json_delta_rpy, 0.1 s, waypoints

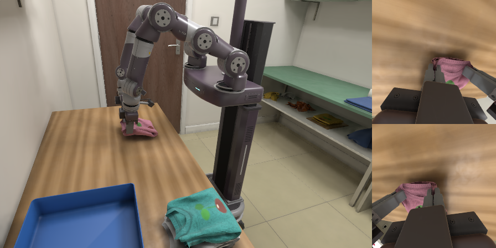R 471 -45 836, 6 26 -96, 1 -96 -26, 7. L 469 63 835, 7 -25 -97, -1 -97 25, 6. Base. Camera 570 965 1326, -34 -82 -45, -93 36 5

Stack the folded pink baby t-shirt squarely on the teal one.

{"right": {"position": {"x": -4.8, "y": 0.0, "z": 12.0}, "rotation": {"roll": 0.1, "pitch": 1.8, "yaw": -0.2}, "grip": 0.05}, "left": {"position": {"x": -4.9, "y": 0.3, "z": 11.5}, "rotation": {"roll": -0.4, "pitch": 1.9, "yaw": -0.3}, "grip": 0.05}, "base": {"forward": 0.5, "left": 0.0, "turn_left": 0.0}}
